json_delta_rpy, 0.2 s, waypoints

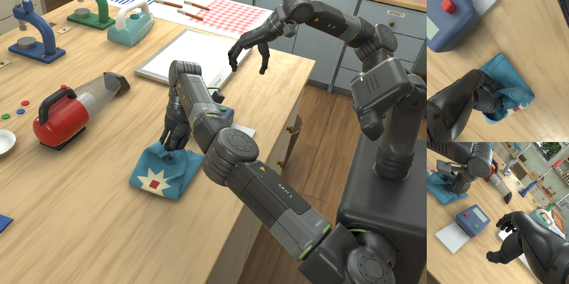R 481 -302 1071, 0 0 -100, 95 31 0, 65, tips 15 7 124, 21 87 126, 4 87 125, -12 88 122, -28 90 109. L 564 9 929, -5 85 -52, -2 52 85, 2, tips 16 -39 123, 20 -57 125, 4 -56 125, -13 -51 122, -27 -53 109. Camera 185 659 1649, 28 -70 -66, -90 -43 7

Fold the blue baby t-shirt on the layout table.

{"right": {"position": {"x": -0.7, "y": 0.5, "z": 0.0}, "thumb": {"thumb_x": 0.0, "thumb_y": -0.1, "thumb_z": 0.0}, "index": {"index_x": 0.0, "index_y": 0.2, "index_z": 0.0}, "middle": {"middle_x": 0.0, "middle_y": 0.2, "middle_z": 0.0}, "ring": {"ring_x": 0.0, "ring_y": 0.2, "ring_z": 0.0}, "little": {"little_x": 0.1, "little_y": 0.0, "little_z": 0.1}}, "left": {"position": {"x": 1.7, "y": -3.6, "z": 0.0}, "rotation": {"roll": -0.4, "pitch": -0.1, "yaw": 0.0}, "grip": 0.00, "thumb": {"thumb_x": 1.3, "thumb_y": -19.5, "thumb_z": -8.3}, "index": {"index_x": -0.2, "index_y": 12.4, "index_z": -4.8}, "middle": {"middle_x": -0.3, "middle_y": 4.5, "middle_z": -2.7}, "ring": {"ring_x": 0.0, "ring_y": 0.3, "ring_z": -0.1}, "little": {"little_x": 0.1, "little_y": 0.0, "little_z": 0.0}}}
